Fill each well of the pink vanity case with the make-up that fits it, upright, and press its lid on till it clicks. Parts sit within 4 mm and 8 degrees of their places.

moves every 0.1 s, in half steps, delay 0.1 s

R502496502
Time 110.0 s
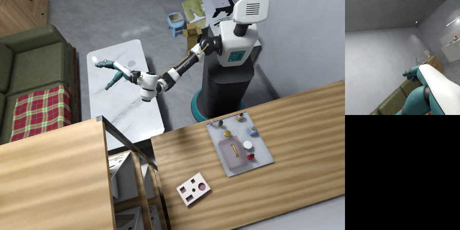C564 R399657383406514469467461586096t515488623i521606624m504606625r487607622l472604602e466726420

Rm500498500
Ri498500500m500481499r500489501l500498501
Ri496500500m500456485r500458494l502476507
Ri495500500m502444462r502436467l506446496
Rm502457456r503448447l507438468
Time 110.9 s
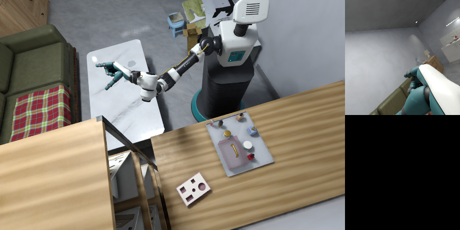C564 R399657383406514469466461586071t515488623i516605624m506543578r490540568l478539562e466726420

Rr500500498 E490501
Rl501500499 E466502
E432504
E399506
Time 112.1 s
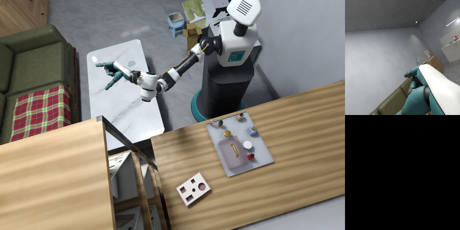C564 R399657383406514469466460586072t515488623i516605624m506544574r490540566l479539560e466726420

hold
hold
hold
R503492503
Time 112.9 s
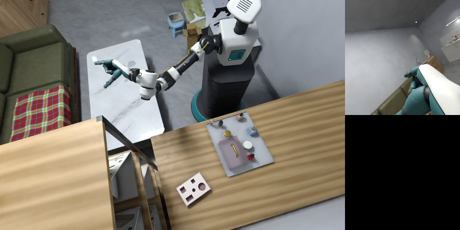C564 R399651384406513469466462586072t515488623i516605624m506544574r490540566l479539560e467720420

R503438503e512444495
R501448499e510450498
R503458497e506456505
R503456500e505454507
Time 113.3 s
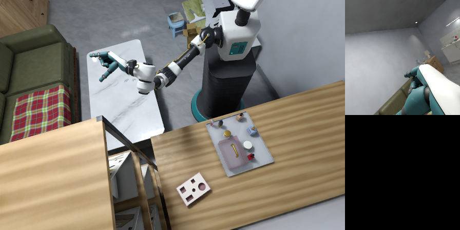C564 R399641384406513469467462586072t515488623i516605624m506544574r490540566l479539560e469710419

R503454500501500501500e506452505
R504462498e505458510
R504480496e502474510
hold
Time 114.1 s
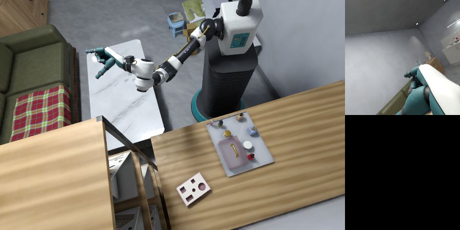C564 R399635383406513469467461586072t515488623i516605624m506544574r490540566l479539560e470702420

R506496505t500508501i499493501
R514508502500498497500t500512501i499489501
R528524499500494494500t500514501i500488501
R548546495497490492500t500512500i500487500
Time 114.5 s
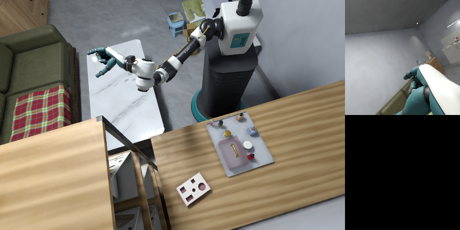C564 R402637382406515468465461585055t515499624i515595625m506544574r490540566l479539560e470704421

R562562494497486489500t500513500i500487500
R579580490498484485500t500513500i500487500
R586588488499482483500t500513500i500487500
R590594487499480483500t500511500i500488500
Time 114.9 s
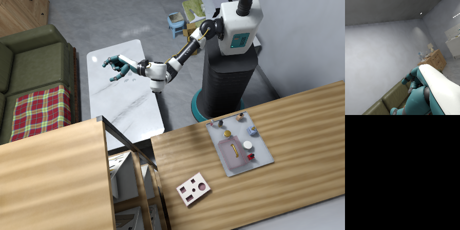C564 R415653380412522458453466582032t515514624i515579625m506544574r490540566l479539560e471715427

R591598488500478482500t500509500i500493500
R589598491500480482500t500507500i500495500
R587598493502480480500t500502500i500497500
R588600495502478480500t500499500i500499500
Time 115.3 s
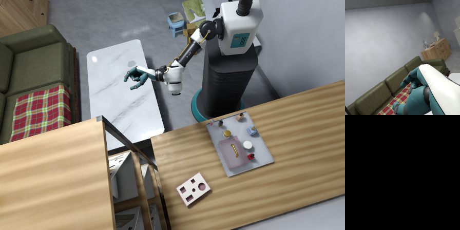C564 R435675377423533445437473573019t515523624i515571625m506544574r490540566l479539560e477728432

R586602500502476480500t500503499i500495499m500500499l500500499
R582606504503476481500t500501500i500499500m501500500
R577604510505476480500t500507499i500494499m500500499r500501499l500500499
R576606514507476480500t501511498i501490498m500500497r500500497l500500497
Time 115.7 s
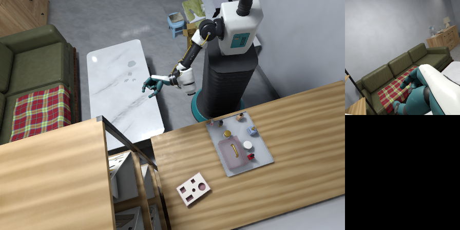C564 R449694377436542436424480562016t515525624i515568625m507543574r490540566l479539559e486741440

R575608519507476480500t500499500i500501500m500500501r500500501l500500501
R572608525509474481500t500496501r500500501l500500501
R568608529509474481500m500500502
R566610535509472481500
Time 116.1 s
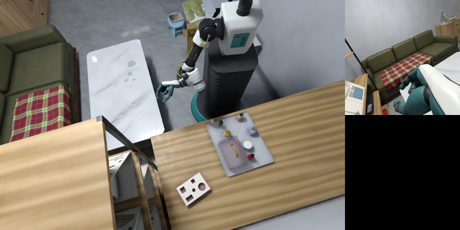C564 R465719382456555429412488546016t515525624i515569625m507543574r490540566l478539560e498753455

R561612536510474482500
R560610538510472482500
R559606537512474484500
R551592533511476485500
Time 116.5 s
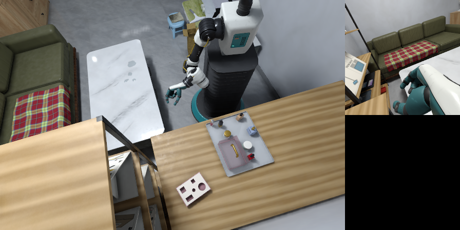C564 R477741389476564427404496529017t515524624i515569625m506543574r490540566l478539560e509759478

R544576526511480488500
R531552517507486493500
R520534510504490496500
hold
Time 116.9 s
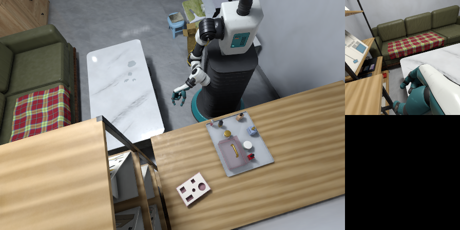C564 R482752392485568428402500520017t515524624i515569625m506543574r490540566l478539560e515759491

R506504503501498499500
hold
hold
hold
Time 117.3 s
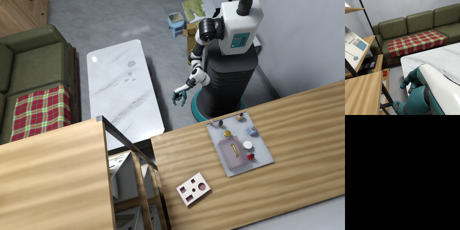C564 R483752392486568428402500520017t515524624i515569625m506543574r490540566l478539560e516758492

hold
hold
R504494498
hold
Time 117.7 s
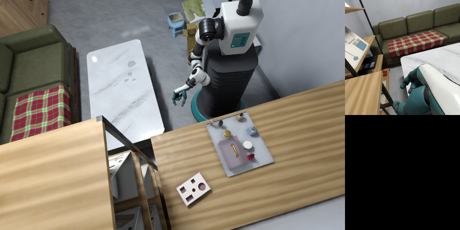C564 R483752392486568428402500520017t515524624i515569625m506543574r490540566l478539560e516758492

hold
hold
B500501502
B497504509
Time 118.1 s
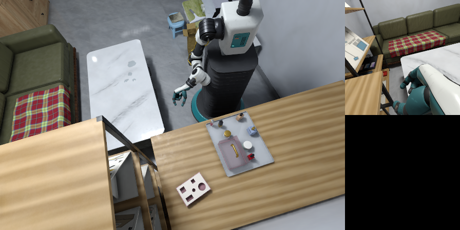C564 R483752392486568428402500519017t515524624i515569625m506543574r490540566l478539560e516759491

B493509521
B489515535
B485520548
B481524559
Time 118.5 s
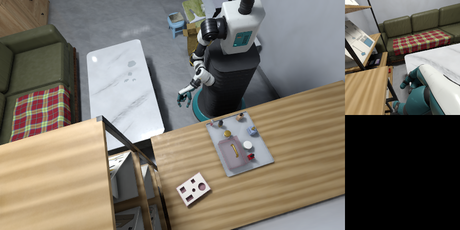C564 R497752388492568427401500511017t515524624i515569625m506543574r490540566l478539560e522759490

B477528569
B475530575
B474531578
B474532579
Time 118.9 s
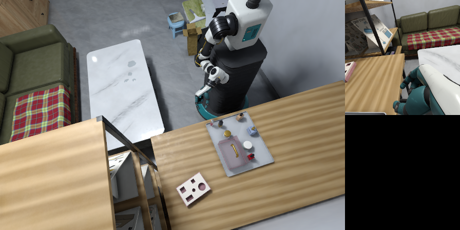C564 R533751384510568427401500487017t515524624i515569625m506543574r490540566l478539560e532759489

B474531577
B476530573
B478527566
B481524558
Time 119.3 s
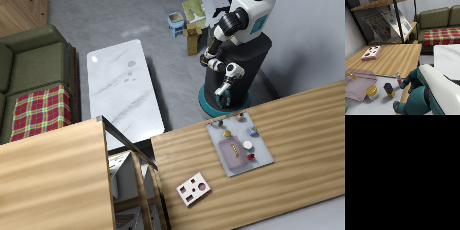C564 R562751387523568430405500469017t515524624i515569625m506543574r490540566l478539560e542759489

B485519546
B490513532
B494508519
hold
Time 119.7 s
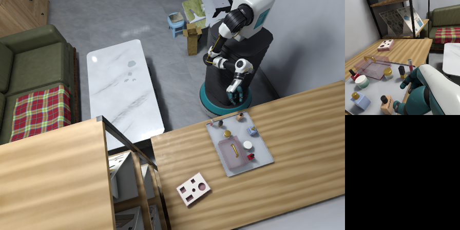C564 R577751391530568433408500460017t515524624i515569625m506543574r490540566l478539560e547758490

hold
hold
hold
hold
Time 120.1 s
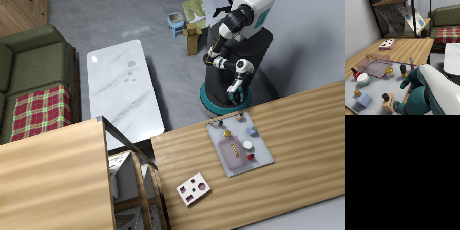C564 R577752390530568433409500459017t515524624i515569625m506543574r490540566l478539560e547759491

R506504492
R509514477
R514526460
R516532451
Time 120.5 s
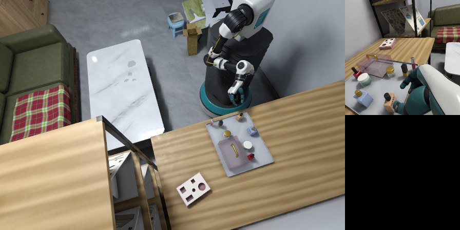C564 R578754386530568433409500459017t515524624i515569625m506543574r490540566l478539560e547759488

R516534453500502502500
R514530462
R512526471
R511526477t500506500i500497500
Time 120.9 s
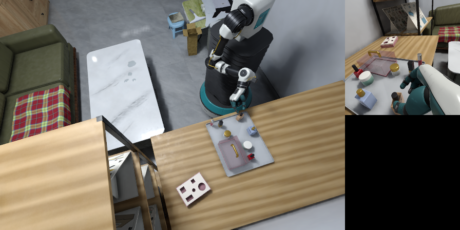C564 R581762378529568433408500460017t515524624i515569625m506543574r490540566l478539560e550760482

R508524482
R508522488t500506500i500497500
R505512493t500505500i500497500
Rt500504500i500497500
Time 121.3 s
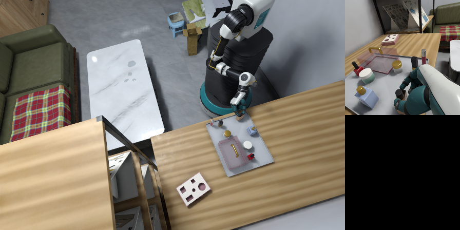C564 R582766375529568433408500460009t515531625i516566625m506543574r490540566l478539560e551760481

Rt500499500i500497500
Ri500497501
Ri500496500
Ri500495500
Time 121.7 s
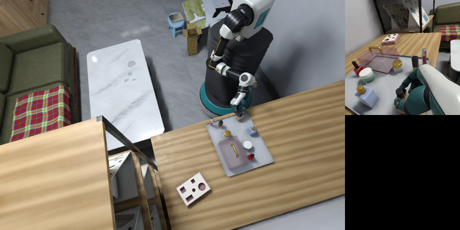C564 R582766375529568433408500460008t515530625i516563626m506543574r490540566l478539560e551760481

Ri501494500
Rt500502499i500498499
Rt500507498i500496498m500500498r500500498l501500499
Ri500498499m500500497r500500497l501500497
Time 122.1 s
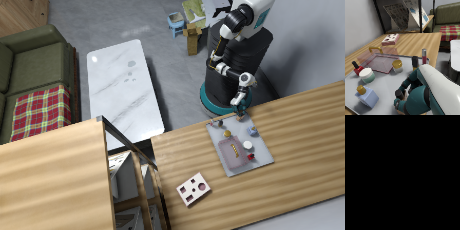C564 R582766375529568433408500460006t516530624i516560625m506543574r490540566l479539559e551760481

Rt500506499i501496499m500500497
Rm500500497r500500497
Rt500504500m500500497r500501498l500501498
Rr500501498
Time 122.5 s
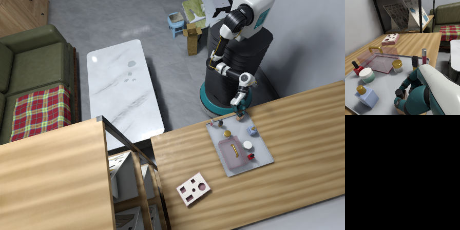C564 R582766375529568433408500460005t516532624i516560625m507544570r490540562l479540556e551760481

R502494502
R502478502
R500458500
R496430491
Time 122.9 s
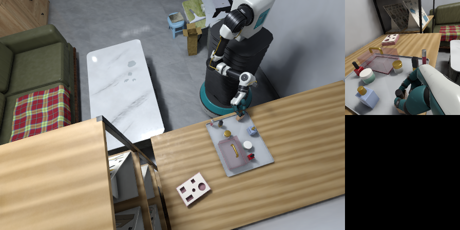C564 R582761375529568433408500460005t515532625i516560625m507544569r490541561l479540555e551760480

R487412478
R476406458
R464418442
R452434425500502500500
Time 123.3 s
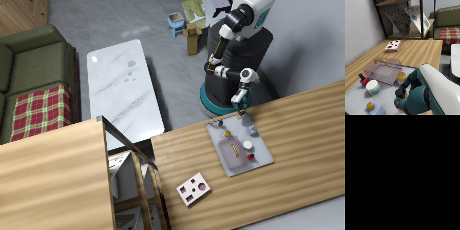C564 R577745366529568433408500460005t515532625i516560625m507544569r490541561l479540555e542754463

R446448414
R439460401
R433472394t501506498i500494498m500500499r500501499l500500499
R427478387t501507498i500493498m500500498r500501498
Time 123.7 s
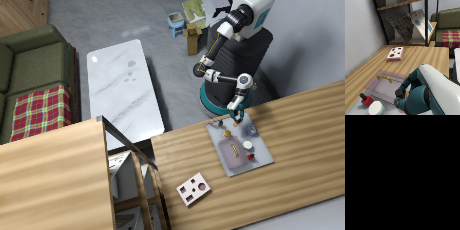C564 R566739349529568433408500461005t515532625i516560625m507544568r490541561l479540555e520730444

R425482386500502500500t501508498m500500497l500500498
R419482385t501508498i501492498r500501497l500501498
R415480388498502500500m500500497l500501498
R408478392498502500500m500501498r499501498l500501498
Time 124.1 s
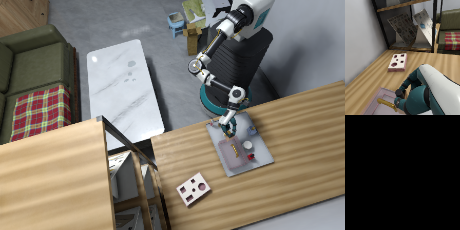C564 R550736326528568433408500462004t515532624i516560626m507544565r490542558l478541553e516717435

R403480399m500501498r499501498
R404494411498502500500
R411514426
R433544448498502502500
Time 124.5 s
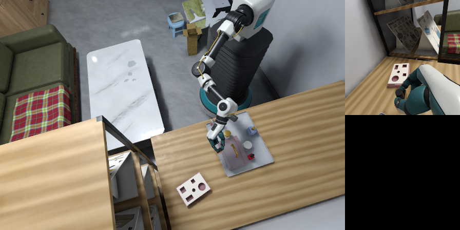C564 R531735308528568432407501463005t515532624i516560626m507545564r490543556l478542551e524719428

R456568467
R480576484
R493562495
R500540502
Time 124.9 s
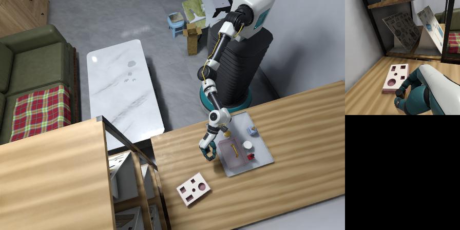C564 R524747303527568432407500463005t515532624i516560626m507545564r490543556l478542551e532724426

Rt501505498i501494498
Rt501504499i501496499m500500502r500499502l501499501
Rm500499503r500499503l501499502
Rt500504499l501499503
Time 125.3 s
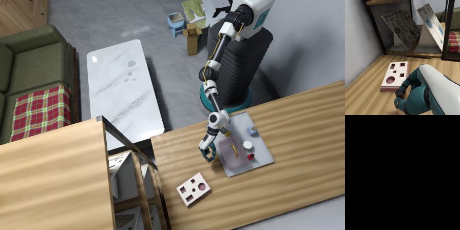C564 R525750303527568432407500463005t515532624i516560626m507544566r490542558l479541553e533725426

Rm500499502r500499502
hold
R501494506
hold
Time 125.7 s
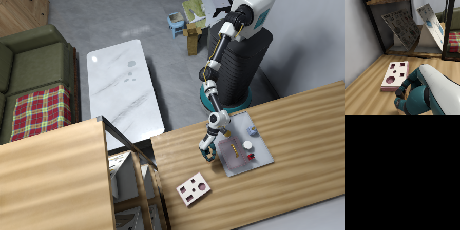C564 R525750303527568432407500463005t515532624i516560626m507543567r490541560l479540554e533725426

hold
hold
hold
B501495501
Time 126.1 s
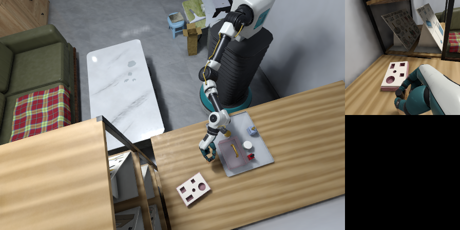C564 R525750303527568432407500463005t515532624i516560626m507543567r490541560l479540554e532725426

B502486502
B504476502
B506467503
B508459504
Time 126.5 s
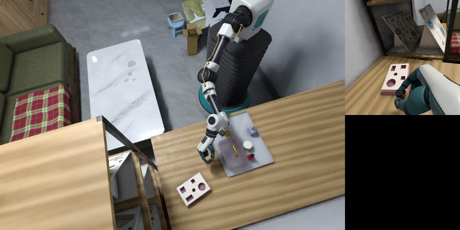C564 R520750297527568432407500463005t515532624i516560626m507543567r490541560l479540554e527725419

B509452505
R500496502 B509449505
B510445505
Rt502504499m500500501 B510444505
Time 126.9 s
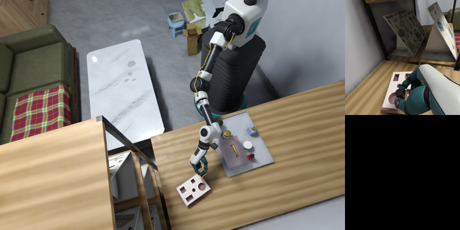C564 R507750277528568432408500461005t515532624i516560626m507543567r490541560l479540554e514725403

B510445505
B510447505
B509451505
B508457504
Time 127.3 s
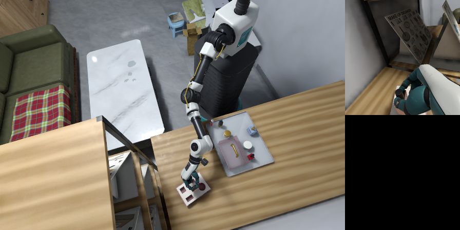C564 R495750260529568433408500460005t516532624i516560626m507543568r490541560l479540554e500725386

B506465503
B505473502
B503482502
hold
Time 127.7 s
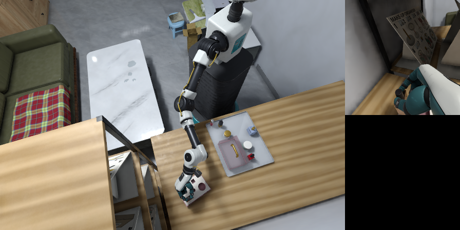C564 R490750252530568433409500459005t516532624i516560626m507543568r490541560l479540554e492725376

hold
hold
hold
hold
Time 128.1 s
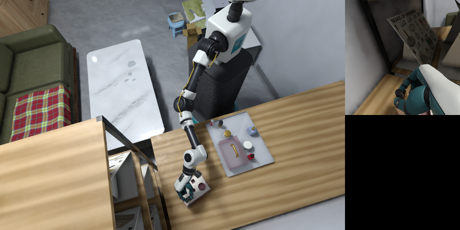C564 R490749253529568433409499459005t516532624i516560626m507543568r490541560l479540554e493725376

hold
hold
hold
hold
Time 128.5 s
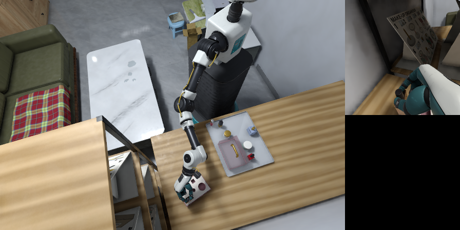C564 R490750252530568433409500459005t516532624i516560626m507543568r490541560l479540554e493725376

hold
Rt499504499
R501496504
R505502507
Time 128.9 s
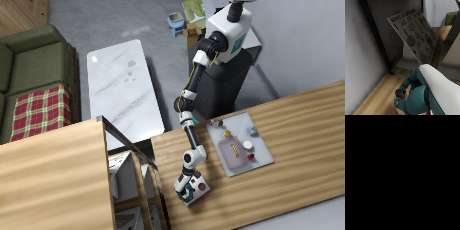C564 R490750252529568433409500459005t515532624i516560626m507543568r490541560l479540554e493725376

R510510510
R510520510
R507522507
R503516504
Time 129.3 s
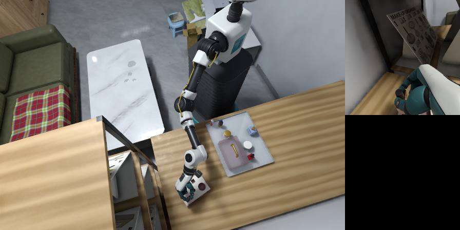C564 R492754253529568433409500460005t515532624i516560626m507543568r490541560l479540554e494727377

R500502502500500500500
hold
hold
Rt501504499
